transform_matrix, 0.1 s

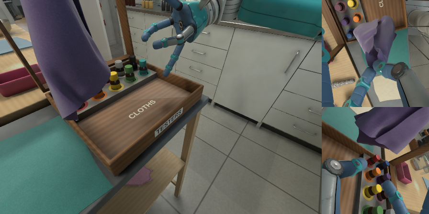R 434 -175 1032, -4 96 -28, 100 5 4, 33, tips 0 -23 123, 97 0 108, 0 23 123, -96 0 108. L 426 -30 1230, 0 0 -100, -64 -77 0, 0, tips 0 5 124, 85 0 118, 0 -8 124, -75 0 122. Base. Head -29 41. Camera 150 -40 1124, 66 -36 -66, -48 -88 0
right matrix: -0.049 0.998 -0.040 0.434 0.280 0.052 0.959 -0.175 0.959 0.036 -0.282 1.032; gripper: 0.033; thumb: 0.000 -0.023 0.123; index: 0.097 0.000 0.108; middle: 0.000 0.023 0.123; ring: -0.096 0.000 0.108
left matrix: 0.768 -0.641 -0.001 0.426 -0.641 -0.768 0.000 -0.030 -0.001 0.001 -1.000 1.230; gripper: 0.000; thumb: 0.000 0.005 0.124; index: 0.085 0.000 0.118; middle: 0.000 -0.008 0.124; ring: -0.075 0.000 0.122
base: 0.000 0.000 0.000
head: -0.501 0.722

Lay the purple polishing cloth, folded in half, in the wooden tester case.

right matrix: -0.024 1.000 -0.018 0.431 0.154 0.022 0.988 -0.164 0.988 0.021 -0.155 1.030; gripper: 0.034; ring: -0.097 0.000 0.109
left thumb: 0.000 -0.008 0.115; middle: 0.000 0.011 0.111
head: -0.499 0.722
